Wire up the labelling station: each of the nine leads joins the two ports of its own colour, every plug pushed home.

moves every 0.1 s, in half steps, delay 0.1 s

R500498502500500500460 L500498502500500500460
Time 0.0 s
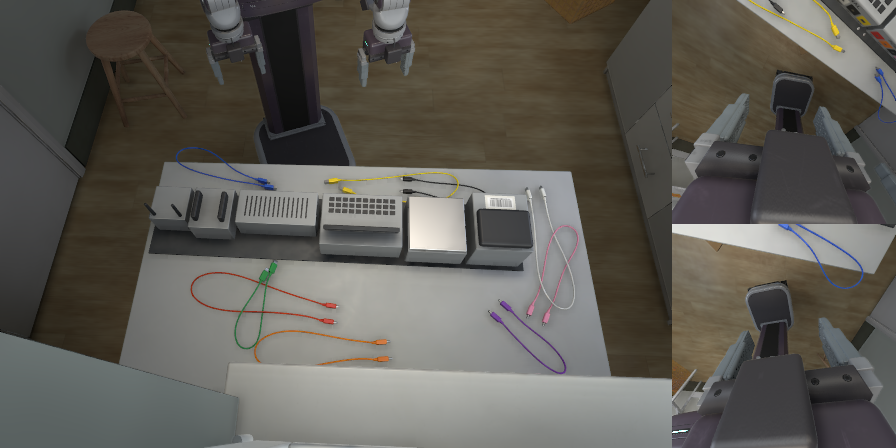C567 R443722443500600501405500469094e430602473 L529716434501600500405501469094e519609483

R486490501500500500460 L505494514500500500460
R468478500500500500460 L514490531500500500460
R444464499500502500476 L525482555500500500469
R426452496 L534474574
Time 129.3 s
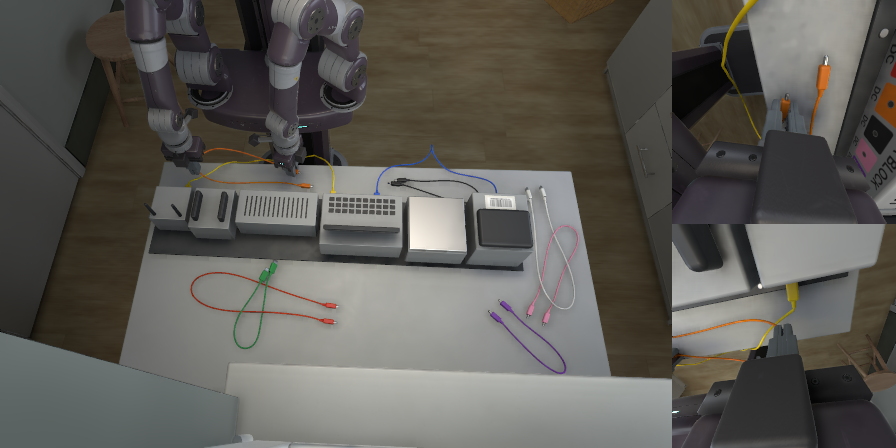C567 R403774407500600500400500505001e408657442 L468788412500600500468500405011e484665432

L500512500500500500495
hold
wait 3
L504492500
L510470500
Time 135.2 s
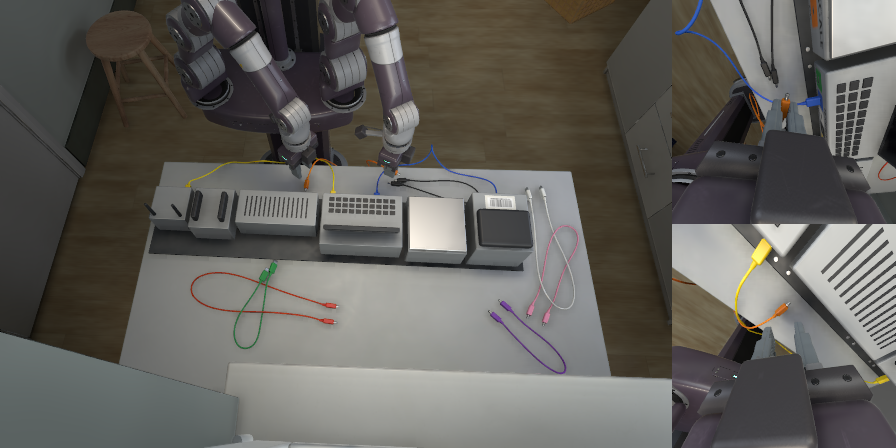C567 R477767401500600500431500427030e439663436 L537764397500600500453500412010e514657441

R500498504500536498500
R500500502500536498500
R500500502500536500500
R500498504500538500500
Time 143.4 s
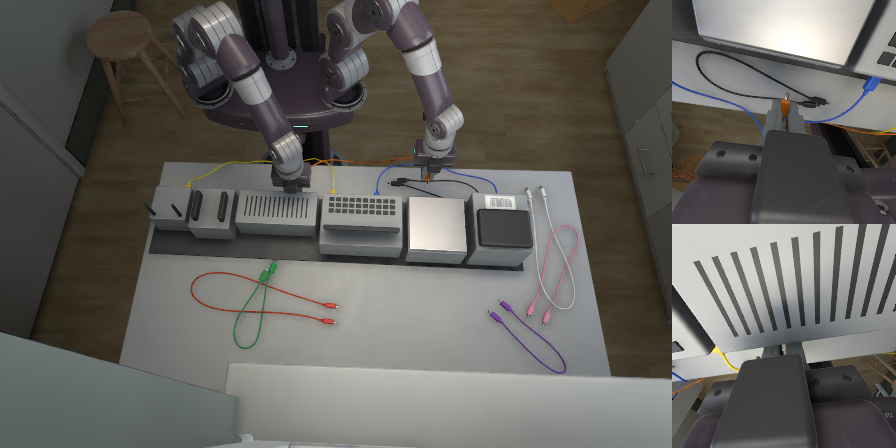C567 R472780390500600502400500505011e442671425 L561769397500600500400500505010e528662433

hold
R496498490
R496498500
R496498502
R496498502498500500513
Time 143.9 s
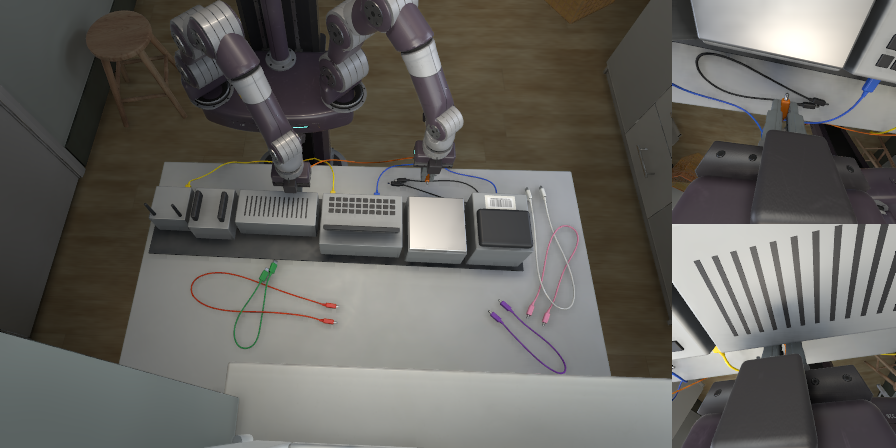C567 R472780390501600501400501505011e442671426 L561769396500600500400500505010e528662433

hold
hold
hold
hold
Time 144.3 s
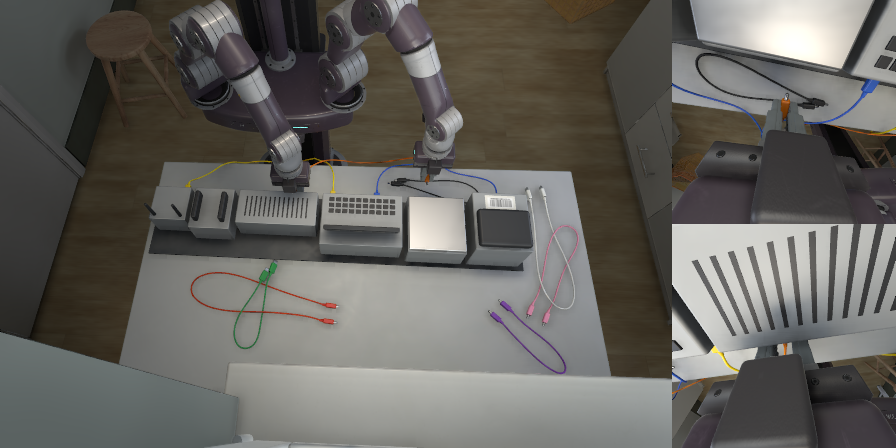C567 R472780390501600500400501505024e442670426 L561769396500600500400500505010e528662433

hold
hold
hold
R498478504 L498510492
R498454506 L497522482
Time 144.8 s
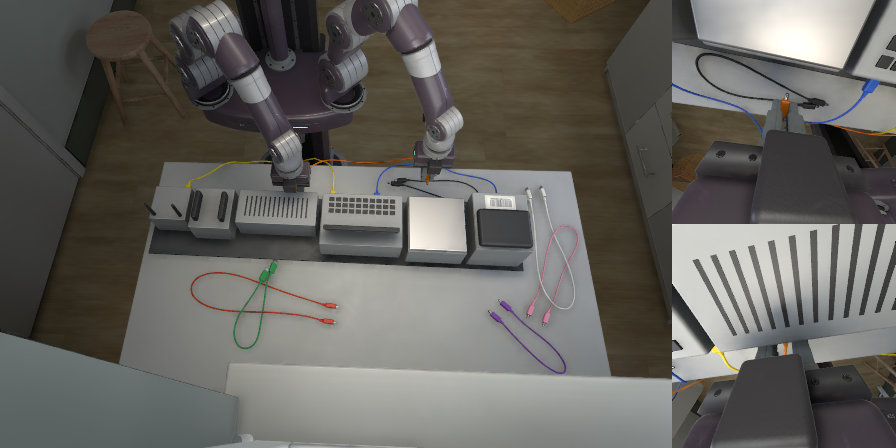C567 R472780391500600500400500505024e441670427 L561769396500600500400500505010e528663432

R504432508 L497532478
R514424507500500500489 L497534480
R542434496492500500500 L499532486
R567450485484502499500 L499526488
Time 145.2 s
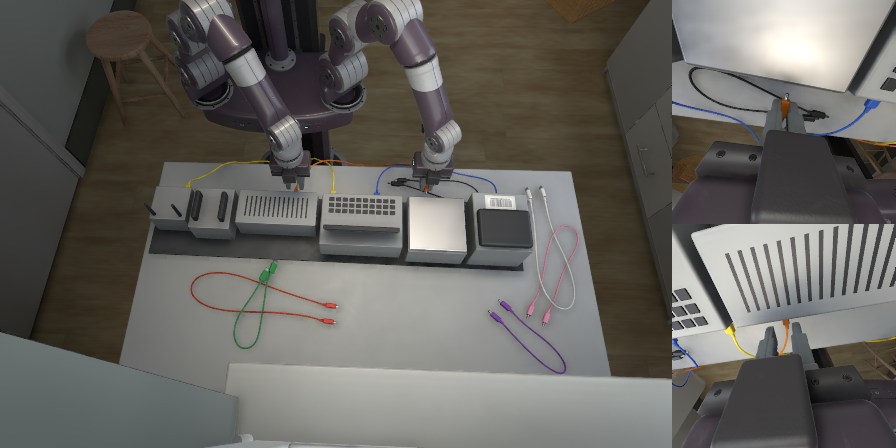C567 R475765391501600499400501505013e438664433 L561777391500600500400500505010e532667426

R585464476480502497500 L498514494
R593474472478500497500 L498502498
R593482470478500497500
R585490468480500497500
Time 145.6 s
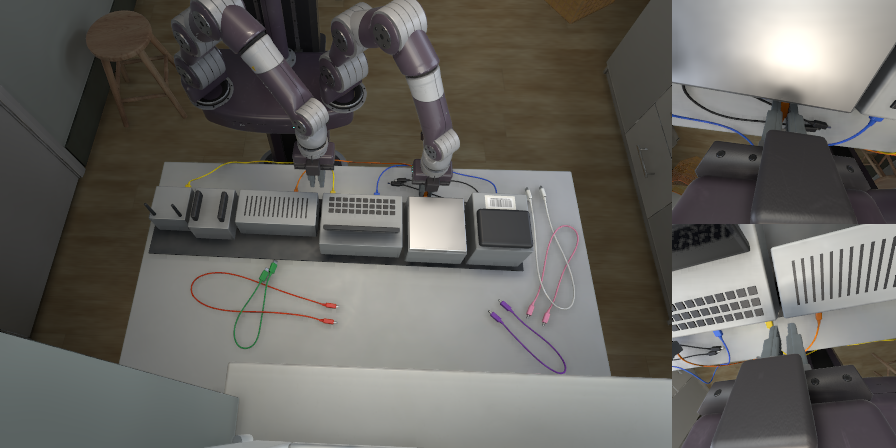C567 R493759385501599484400502505013e447668433 L561780389500600500400500505010e532668425

R558516463490500500500
R532540462498500502500
R511546469502500502500
R499538482502500502500
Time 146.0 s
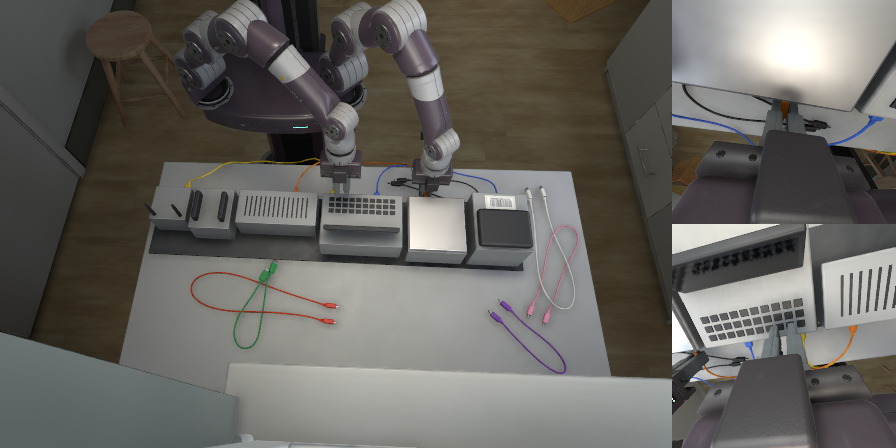C567 R505763378500598478400501506013e456677428 L561780389500600500400500505010e532668425

R496532494
R498526502
R498530506
R498540510
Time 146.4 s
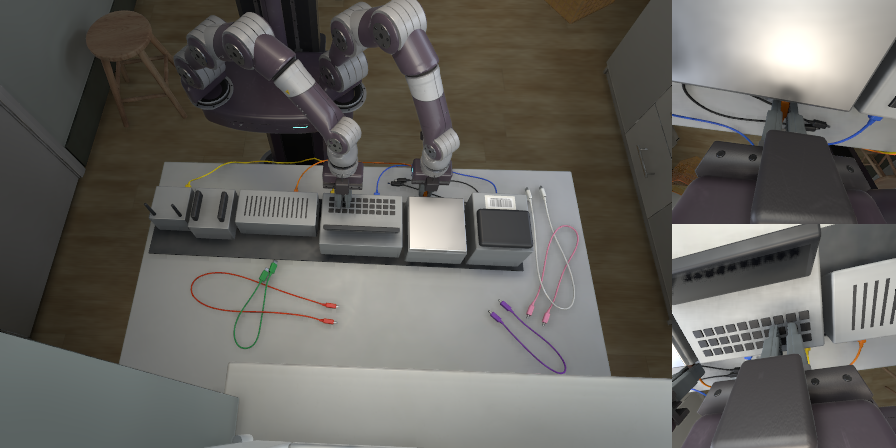C567 R505767376500598478400501506013e457679426 L560779390500600500400500505010e533668425

R496542510
R496542510504500502500
hold
hold
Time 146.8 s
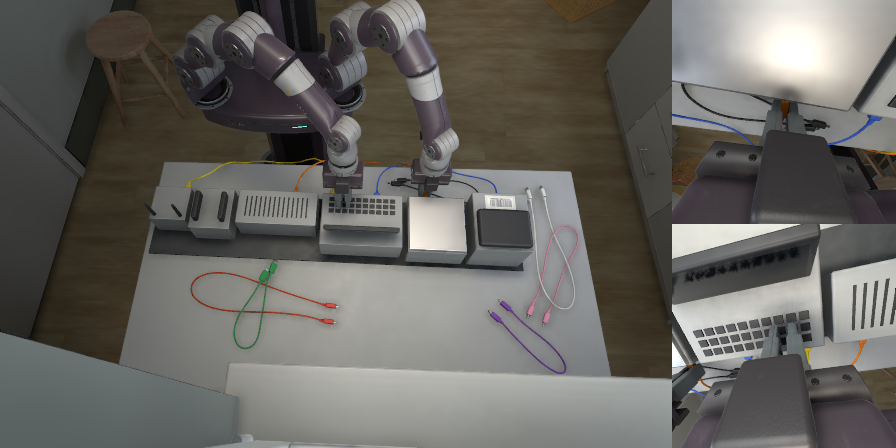C567 R505767376499597477400500505013e457679426 L560780390500600500400500505010e533668425

hold
hold
L502498500
L504498500
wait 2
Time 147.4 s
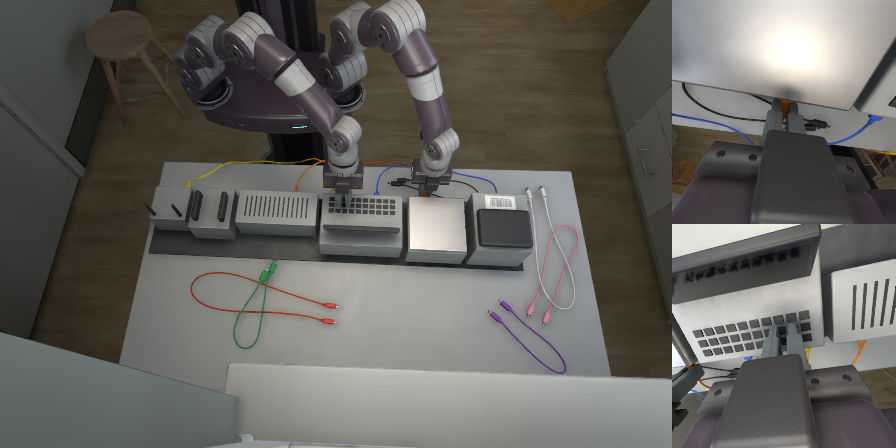C567 R505767376499597477400500505013e457679426 L561779390500600500400500505010e533668425

hold
L502500492
L501502486
L499502486
L499500488
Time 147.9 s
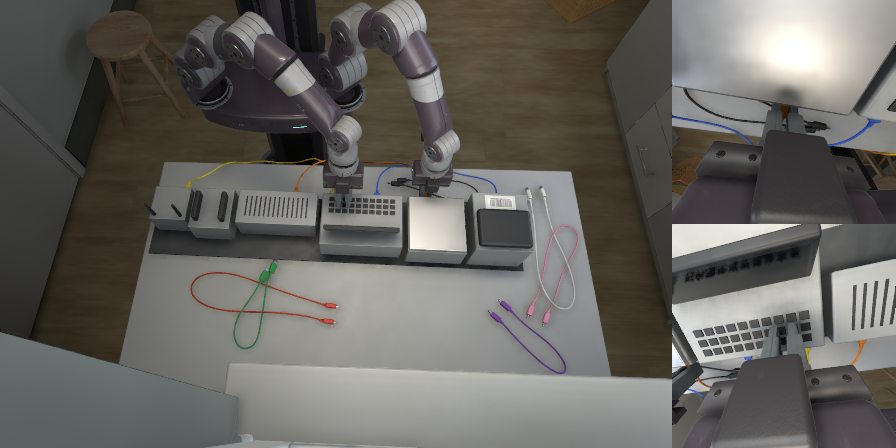C567 R505767376499597477400500505013e457679426 L561780388500600500400500505010e533669423

L501498488
L501498486
L501500482
L501500480
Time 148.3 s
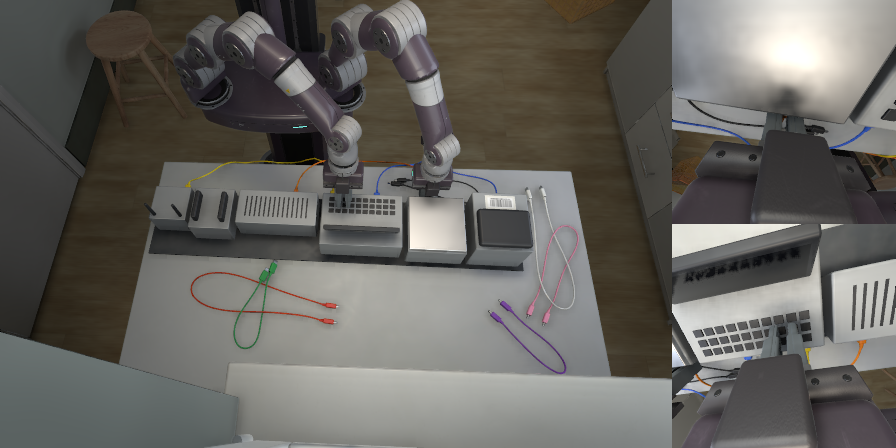C567 R505767376499597477400500505013e457679426 L560780386500600501400500505010e533670422

R497542512506500500500 L501500482
hold
L501500484
hold
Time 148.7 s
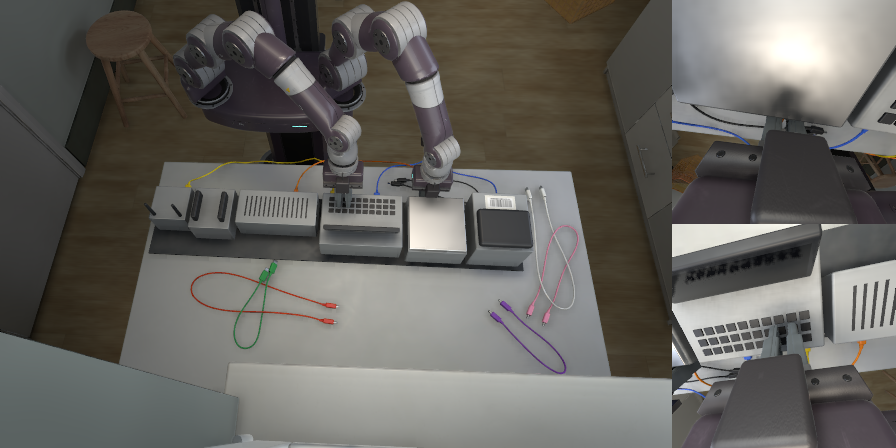C567 R505767376499597477400500505013e457679426 L560780386500600501400500505010e533670422

hold
L501500480
L501500474
hold
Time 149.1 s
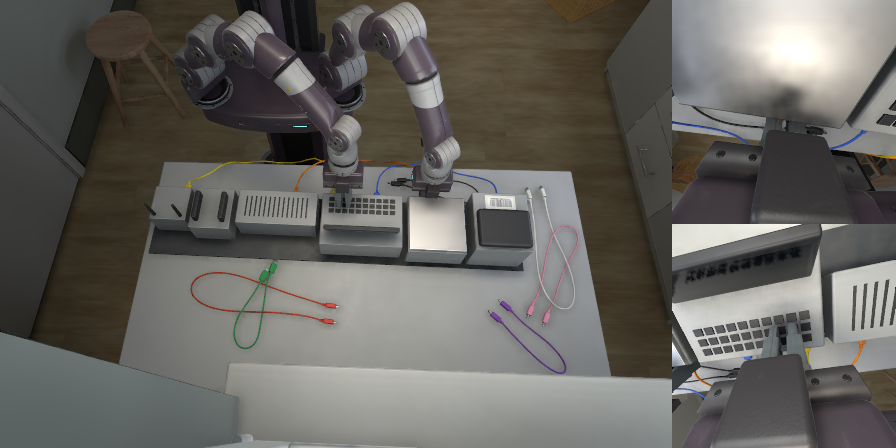C567 R505767376499597477400500505013e457679426 L560780385500600502400500505010e533670421

hold
L501500474
L501500472
hold
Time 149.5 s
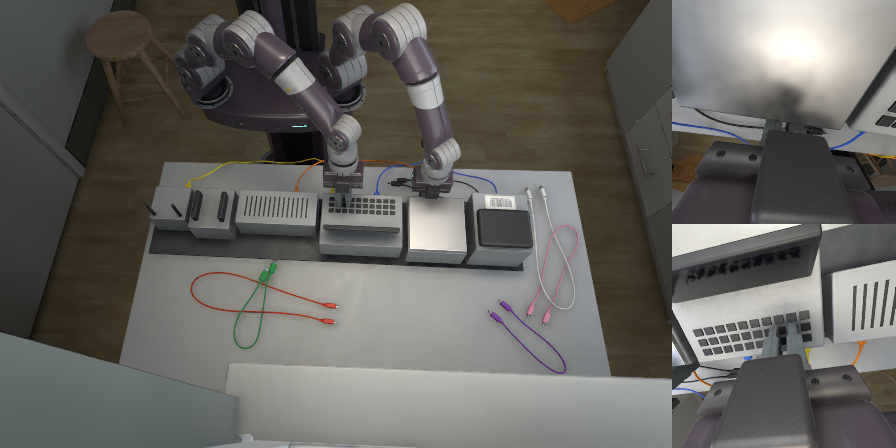C567 R505767376499597476400500504013e457679426 L560780385500600503400500505010e533671421

hold
L501500484
L502500496
L502500498
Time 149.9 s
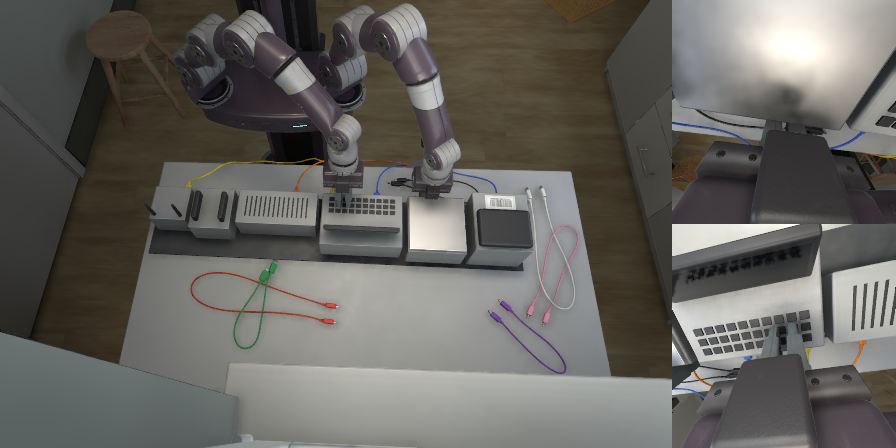C567 R505767376499597476400500504013e457679426 L560780385500600502400500505010e533671421

R496540510 L502498498498500500513
R496524506 L502498496498500500500
R494504506 L500500498
R495484518
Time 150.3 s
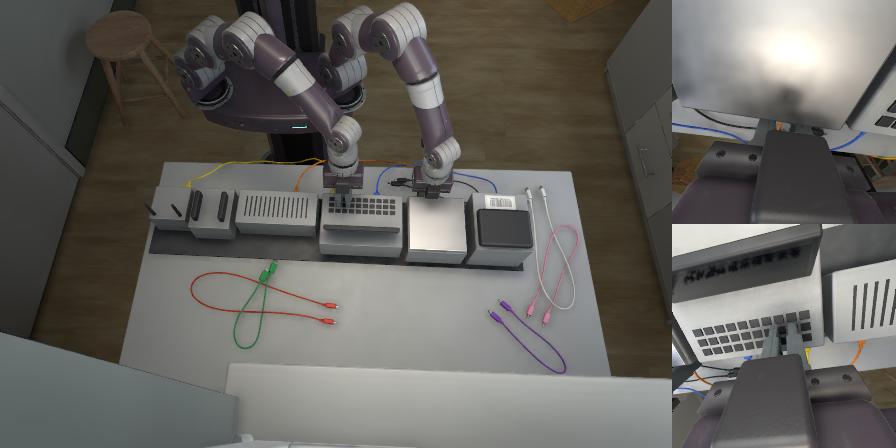C567 R505767376499598479400500505013e457679426 L561780384500600500400500506023e533670422

R498468534
R501460560
R502466580
R501474572
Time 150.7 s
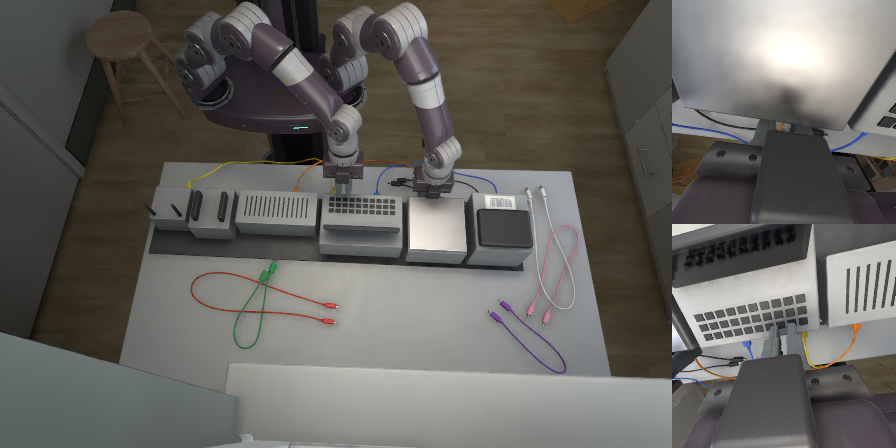C567 R505762383499598479400500505013e455674431 L561780384500600500400500505023e533670422

R500484552
R499492528
hold
hold
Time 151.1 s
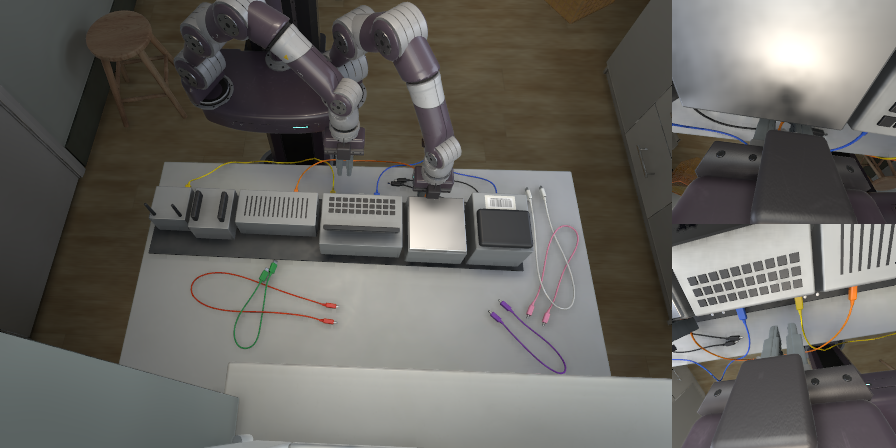C567 R506758395499598479400500505013e453670438 L561780384500600500400500505023e533670422

R498500502
hold
hold
L496498502
L496500504
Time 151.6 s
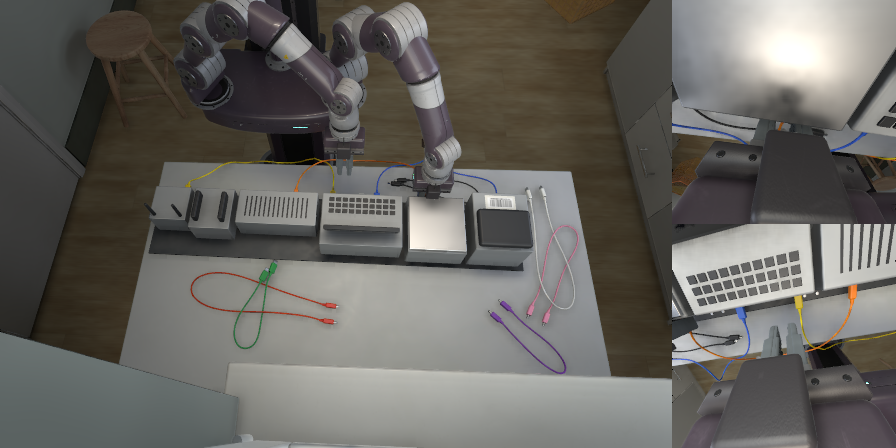C567 R506758395499598480400500505013e453670438 L561780384500600500400500505023e533670422

hold
hold
hold
R478494495 L498476504
R455488486 L496456508500500500507
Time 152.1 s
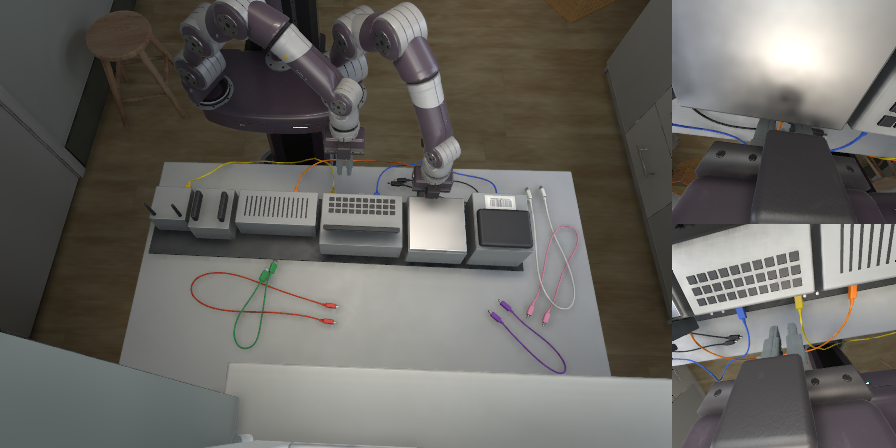C567 R505758395499598480400500505013e452669438 L561780385500600500400500505023e532669423

R431482477 L489446515500496500500
R414478470502498500500 L481448519500490500500
R408476466 L479462517500478500500
R404474466 L479478515500468500500
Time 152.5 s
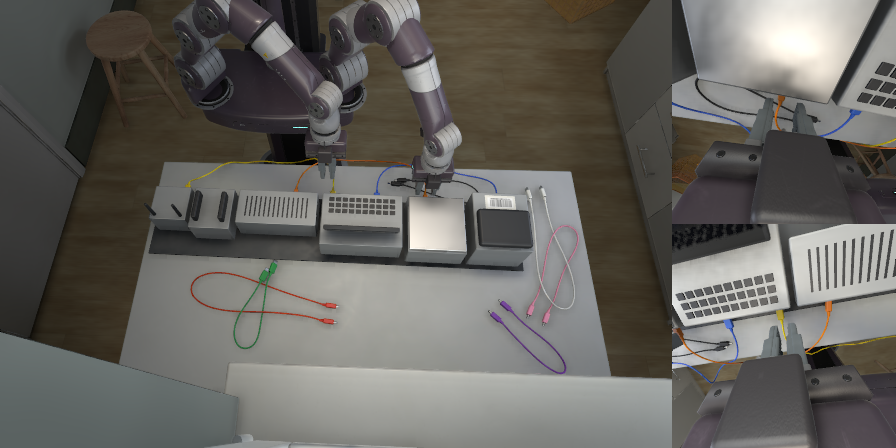C567 R490754389500598480400501504013e441663438 L558769388500600499400500500030e527663430

R404474466502500502500 L479488515500464500500
R404476466 L477490515500462500500
R404476466 L475492515502462502500
R404474466500498502500 L475492513502464502500
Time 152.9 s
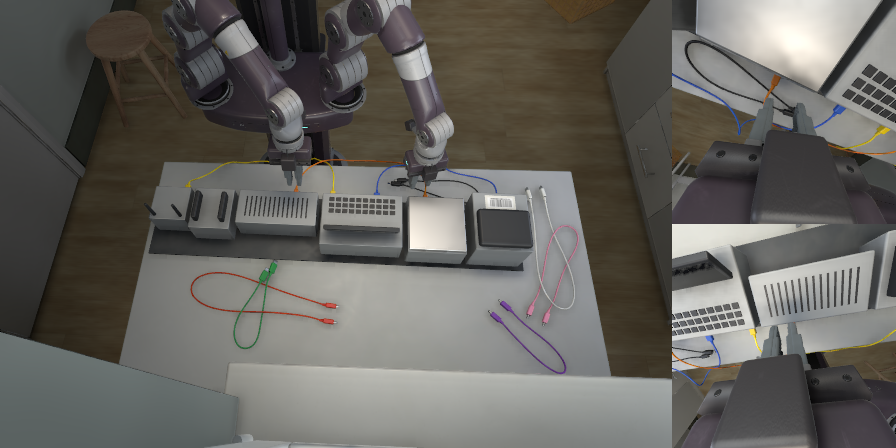C567 R470749381500598482400501504013e429659439 L554766391501600499404500473030e523661433

R404474464 L475494513500464500500
R404476464502500502500 L477494513500462500500
R404478462502500502500 L475492515500462500500
R406482454 L475492515500464500500
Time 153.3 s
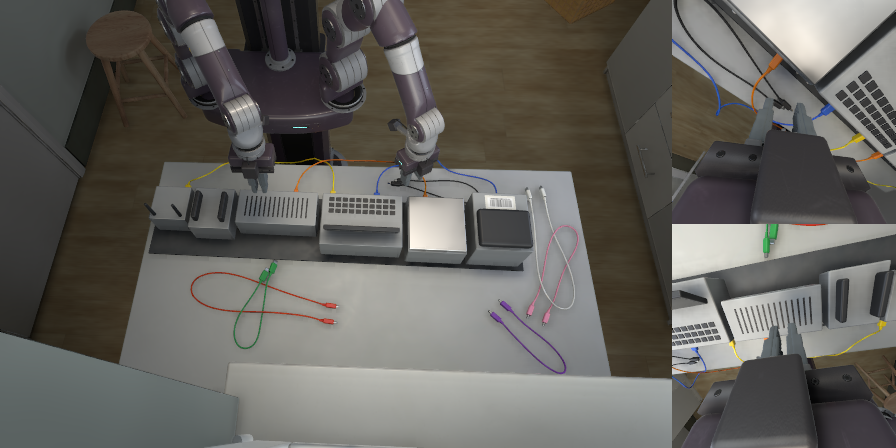C567 R450744374500599483400501503013e421657439 L549765393500600500415500447030e520659436

R411488444 L475494515500464500500
R419496436498500502500 L477494515500464500500
R428504425496498500500 L477492513500464500500
R434510419494498500500 L475494513500464502500
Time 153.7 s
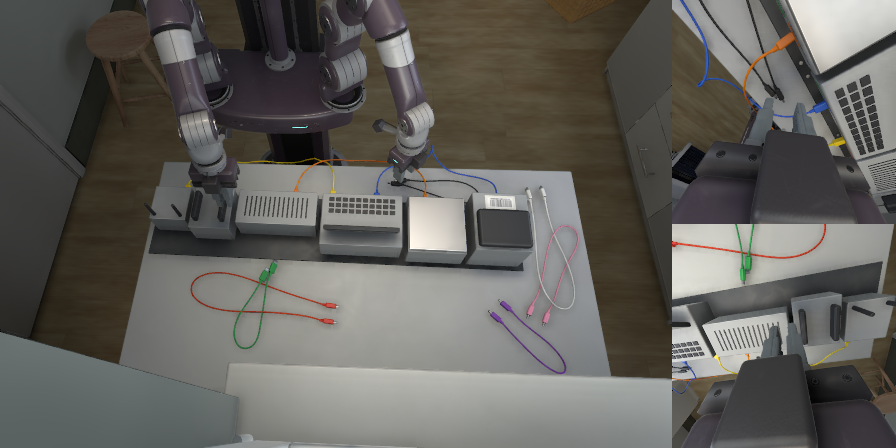C567 R432743361501599483400501502013e417659432 L544764396501600500433500426030e517658440

R438514417 L475494513500462502500
R440516417496500502500 L475494515500462500500
R442524417 L477492515500464500500
R444534421498500502516 L477492515500464502500
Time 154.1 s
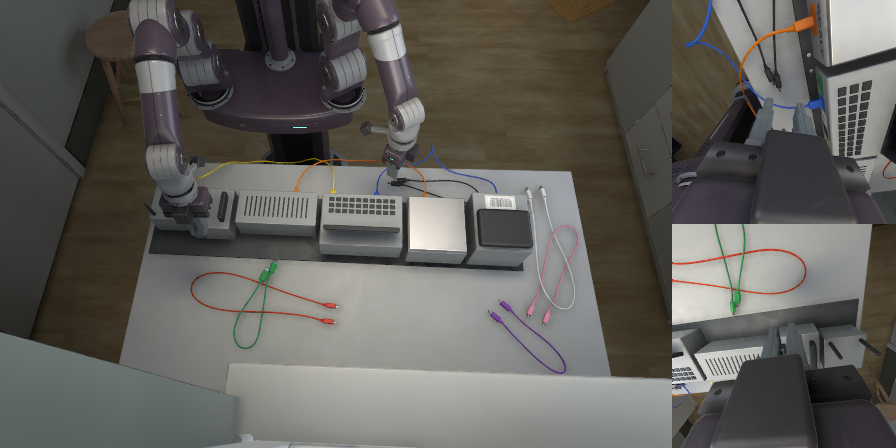C567 R419746343501598481400501502013e413667417 L538763399501600500456500410030e513656444

R451552430500498502500 L479494513500468502500
R459566442 L482496511502474500500
R470580455502500502500 L490496508502484500500
R479584469506500502500
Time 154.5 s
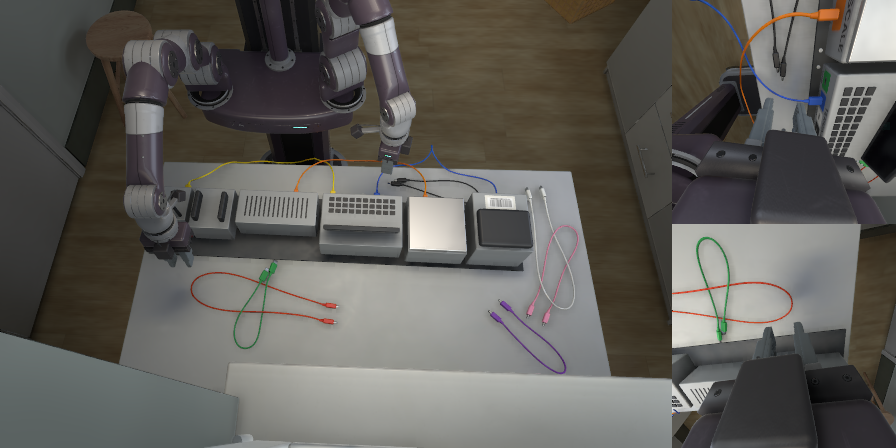C567 R409758329500598483400500501029e410679403 L534762401501600500477500403030e511656446

R487570479506500500500
R491548488504500500500
R496524496
hold
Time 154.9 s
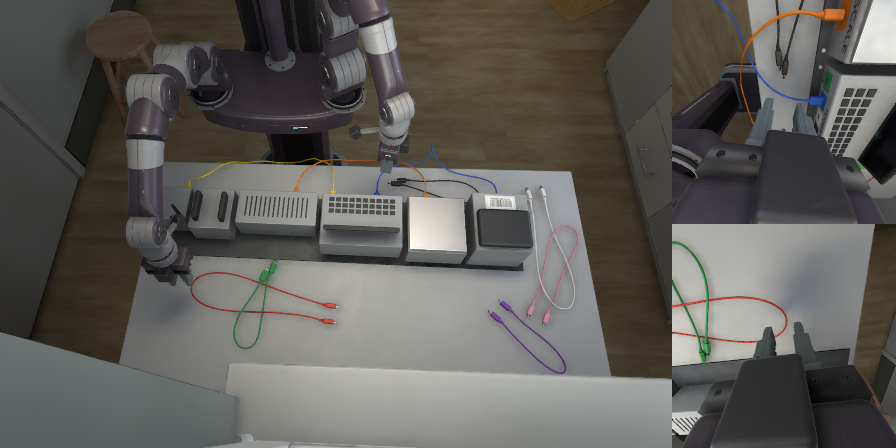C567 R406772325500599488400500500029e409688396 L534762401500600501478501403030e511656446

hold
hold
hold
hold
hold
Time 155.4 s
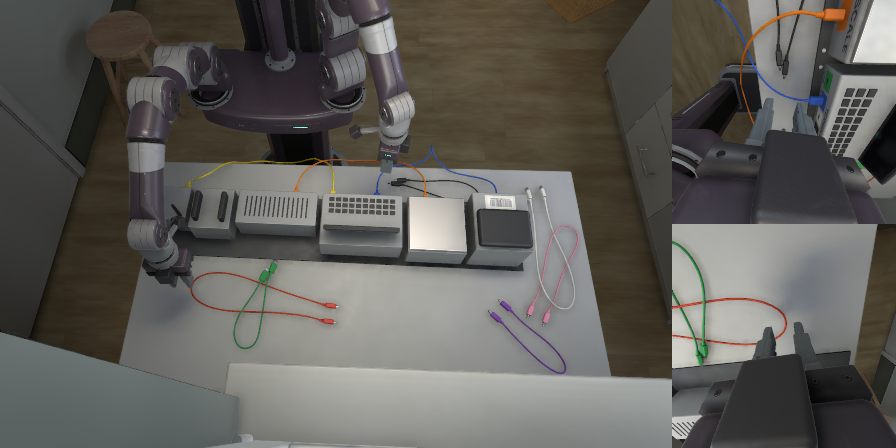C567 R407772325500599487400500500029e409688396 L534762401500600501477501403030e512656446

R502498502
hold
hold
hold
R498518500500500500492
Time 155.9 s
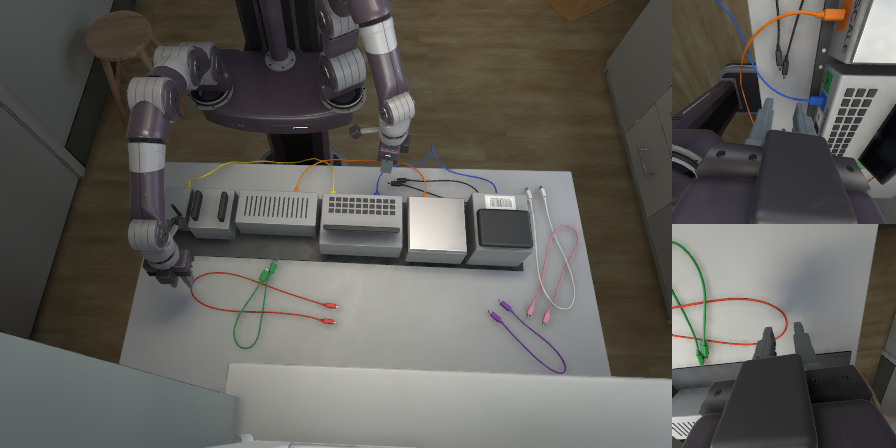C567 R407772325500599487400500500029e409688396 L534762401500600501477501403030e512656446

R498538498
R498552496
R498554498
R498546498
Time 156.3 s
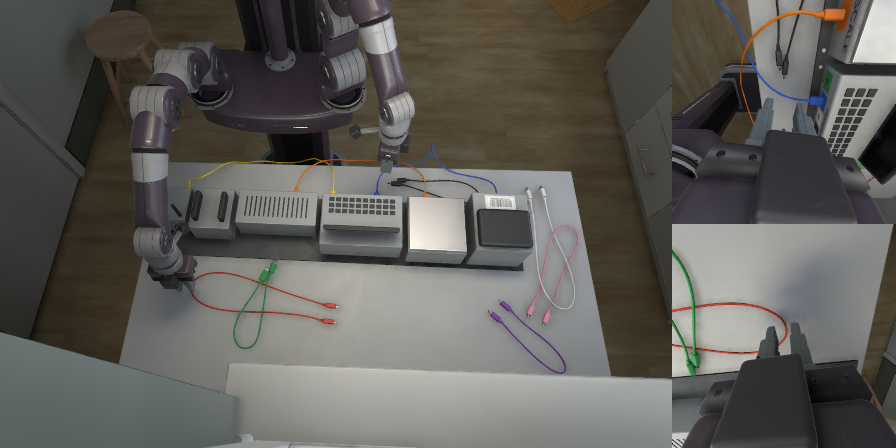C567 R407780324500599487400500500021e409691394 L534762401500600501477501403030e512656446

R500534500
R500524502
R500518502
hold
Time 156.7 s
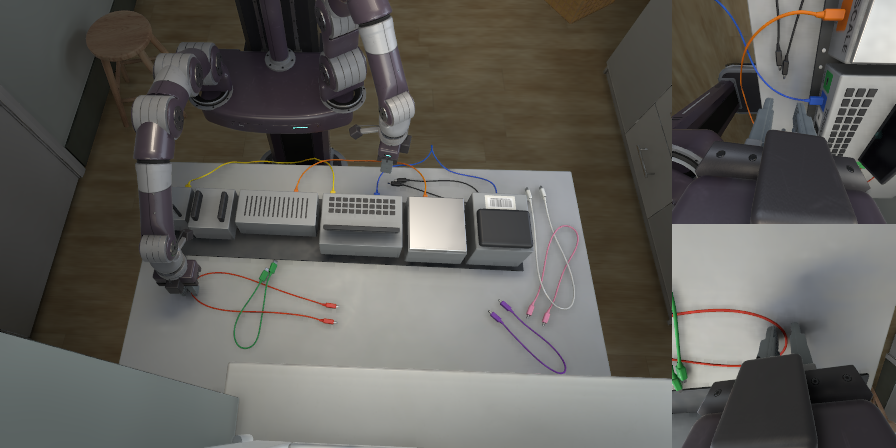C567 R407788324500599487400500500021e408696392 L534762401500600501477501403030e512656446

R500504502
hold
R500504502500498500480
hold
hold
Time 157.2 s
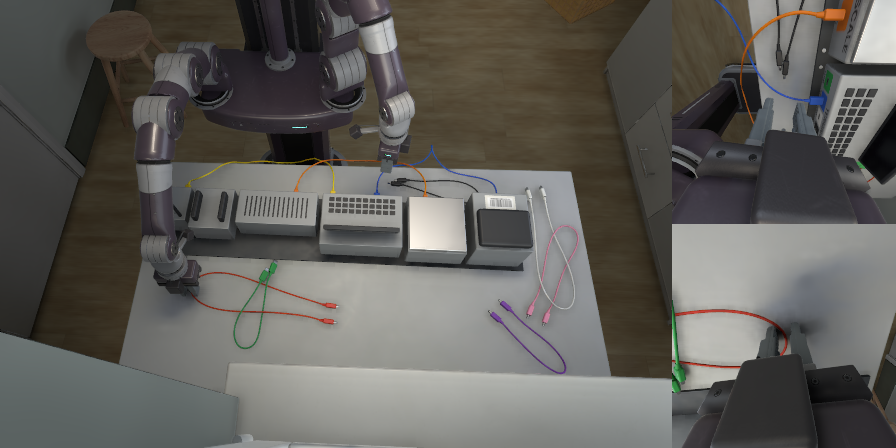C567 R407788324500599487400500500003e409697392 L534762401500600501477501403030e512656446

hold
hold
hold
R498498502498500500500
R500492502496500500500
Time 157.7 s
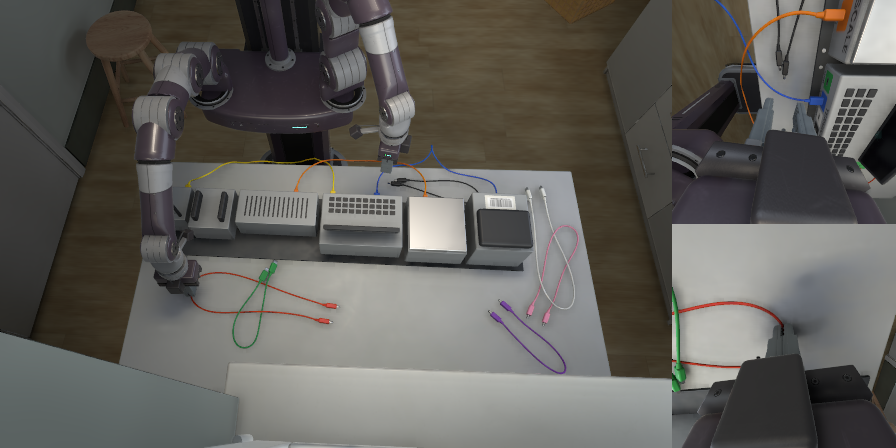C567 R407788324500599486400500499003e409696392 L534762401500600501477501403030e512656446

R502480500494502500500
R506464500492502498500
R508450500490500498500
R510438500488500501500
